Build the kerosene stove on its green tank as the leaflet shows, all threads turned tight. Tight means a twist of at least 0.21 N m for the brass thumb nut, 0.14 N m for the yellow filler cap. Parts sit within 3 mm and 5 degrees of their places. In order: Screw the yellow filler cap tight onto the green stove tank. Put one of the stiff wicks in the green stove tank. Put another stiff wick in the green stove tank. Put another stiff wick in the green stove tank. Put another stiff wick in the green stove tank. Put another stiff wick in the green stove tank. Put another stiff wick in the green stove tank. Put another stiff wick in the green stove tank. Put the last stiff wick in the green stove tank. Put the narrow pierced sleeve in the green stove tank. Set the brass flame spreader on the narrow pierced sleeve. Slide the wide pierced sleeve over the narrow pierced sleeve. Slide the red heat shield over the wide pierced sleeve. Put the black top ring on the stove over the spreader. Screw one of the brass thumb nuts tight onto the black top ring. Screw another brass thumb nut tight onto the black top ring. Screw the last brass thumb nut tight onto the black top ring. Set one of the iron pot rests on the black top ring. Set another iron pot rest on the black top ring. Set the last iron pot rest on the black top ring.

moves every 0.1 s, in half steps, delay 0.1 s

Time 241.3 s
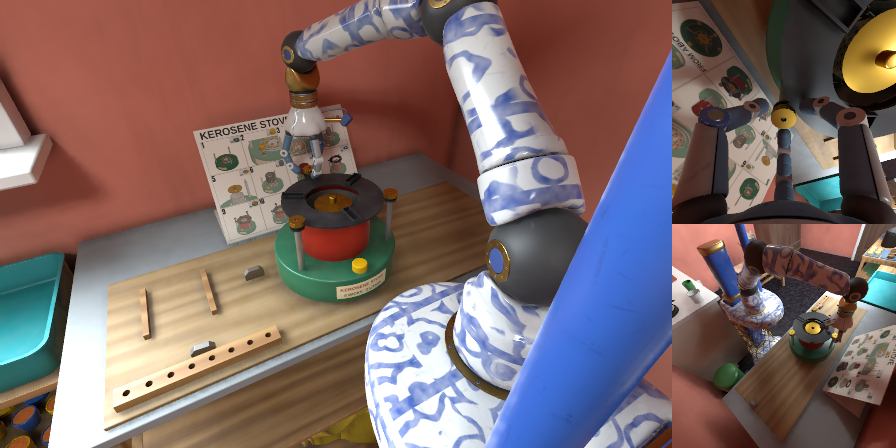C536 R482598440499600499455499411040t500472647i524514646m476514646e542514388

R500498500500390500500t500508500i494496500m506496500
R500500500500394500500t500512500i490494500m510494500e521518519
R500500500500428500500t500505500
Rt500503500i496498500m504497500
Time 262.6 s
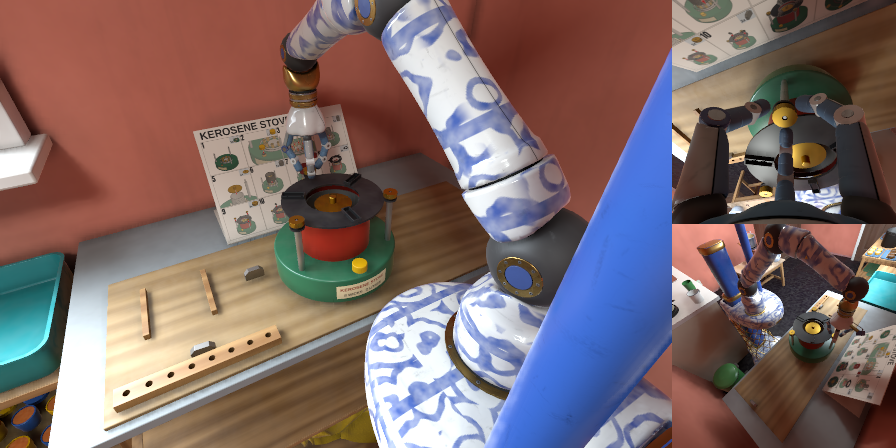C536 R482598440500600500593500462039t500473646i526510646m478516646e518509371

R500494500
R500480500
R491468495500492500500t500502500i497499500m501498500
R465474479500470500500t500504499i496498499m503497499
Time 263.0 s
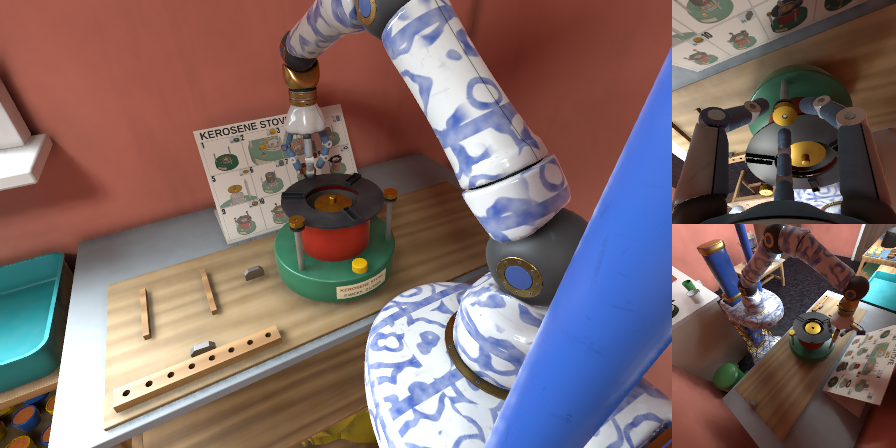C536 R482597440500600500593500462041t500472647i525514647m476515647e519509371

R436490460500446500500t500501500i499500500m500499500
R420510445500426500500i499500500m501500500
R415522436500412500500t500499500
R422526431500404500500
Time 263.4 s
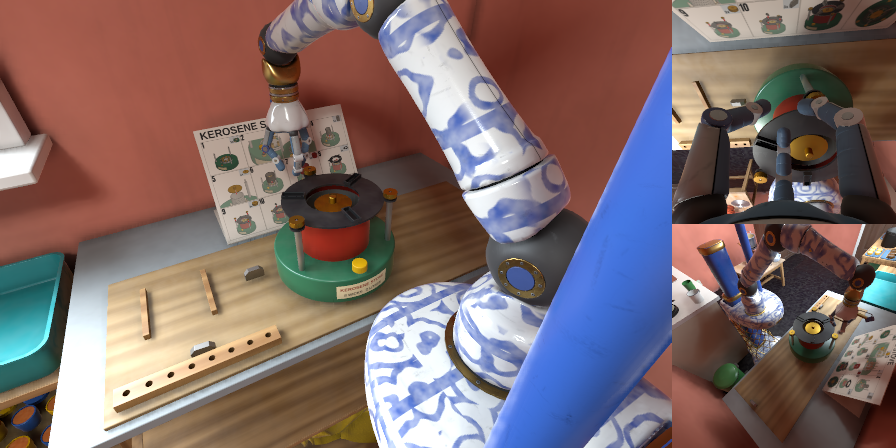C536 R471594433500600500600500496036t500474647i523513646m477513646e516508368

R430524428500402500500
R443522423500400500500
R454528423499400501500
R466542428499402501500
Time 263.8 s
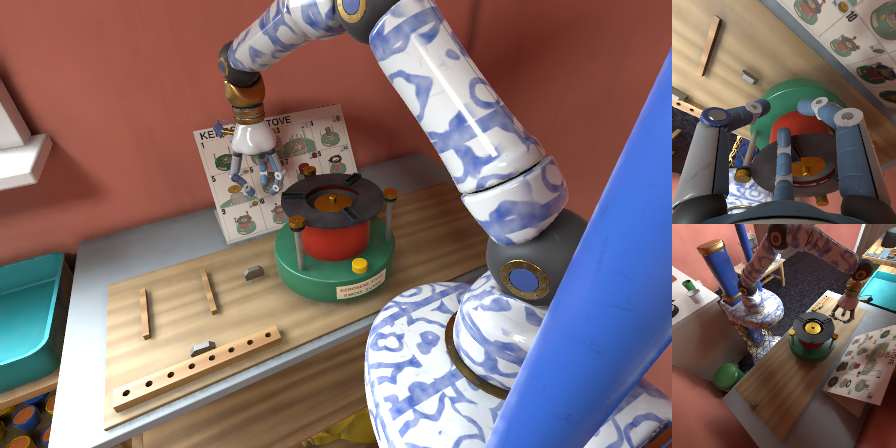C536 R456600418501600501579499561037t500474646i523514646m477513646e512508365

R473560437499402501500
R479580451500400500500
R487596467500404500500e487532532
R492606479499410501500
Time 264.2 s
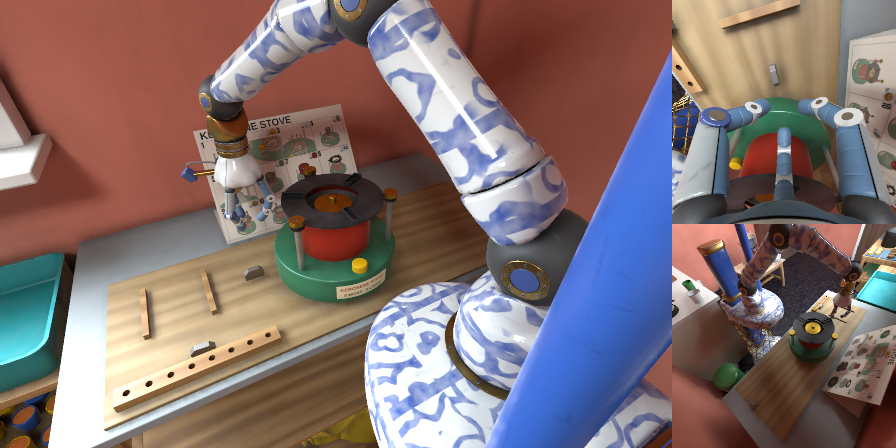C536 R450612404500600500519500598037t500474646i523514646m478513646e511510365

R495604487499422501500
R498586493500442500500
R500560497500464500500
R500530500
